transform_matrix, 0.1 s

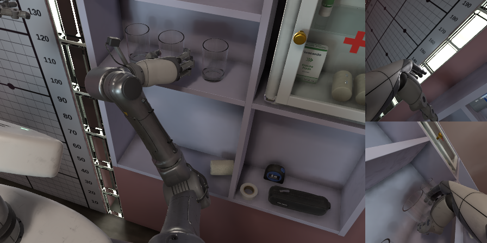R 659 -22 529, 95 16 -26, 17 -99 0, 59, tips 12 13 134, 26 87 136, 7 88 135, -11 87 131. L 534 324 670, 78 -60 -19, -61 -79 2, 104, tips 9 10 133, 25 -112 135, 7 -113 135, -11 -113 131. Camera -70 -312 1048, 67 24 -70, 34 -94 1
right matrix: 0.254 0.168 0.952 0.659 0.047 -0.986 0.161 -0.022 0.966 0.004 -0.259 0.529; gripper: 0.059; thumb: 0.012 0.013 0.134; index: 0.026 0.087 0.136; middle: 0.007 0.088 0.135; ring: -0.011 0.087 0.131
left matrix: 0.161 -0.609 0.776 0.534 -0.095 -0.792 -0.603 0.324 0.982 0.023 -0.185 0.670; gripper: 0.104; thumb: 0.009 0.010 0.133; index: 0.025 -0.112 0.135; middle: 0.007 -0.113 0.135; ring: -0.011 -0.113 0.131

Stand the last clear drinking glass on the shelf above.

right matrix: 0.254 0.175 0.951 0.687 0.048 -0.985 0.169 -0.017 0.966 0.003 -0.258 0.520; gripper: 0.044; thumb: 0.013 0.036 0.131; index: 0.025 0.075 0.134; middle: 0.006 0.081 0.134; ring: -0.012 0.084 0.132
left matrix: 0.160 -0.610 0.776 0.534 -0.096 -0.792 -0.603 0.324 0.983 0.022 -0.185 0.670
